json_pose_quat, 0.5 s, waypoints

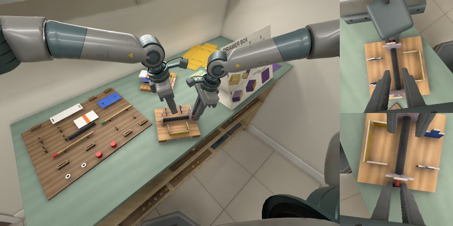R 534 -242 41, 1 17 -98, 100 -8 0, 18. L 539 -139 115, -2 -27 -96, -100 7 0, 25. Base. Camera 131 -22 576, 63 -16 -76, -24 -97 0
{"right": {"position": [0.534, -0.242, 0.041], "rotation": [0.061, -0.731, -0.677, -0.063], "gripper": 0.018}, "left": {"position": [0.539, -0.139, 0.115], "rotation": [0.101, 0.675, -0.725, 0.095], "gripper": 0.025}, "base": [0.000, 0.000, 0.000]}

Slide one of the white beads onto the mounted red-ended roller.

{"right": {"position": [0.534, -0.250, 0.043], "rotation": [0.001, -0.734, -0.679, 0.001]}, "left": {"position": [0.503, -0.018, 0.128], "rotation": [0.157, 0.674, -0.706, 0.151], "gripper": 0.030}}
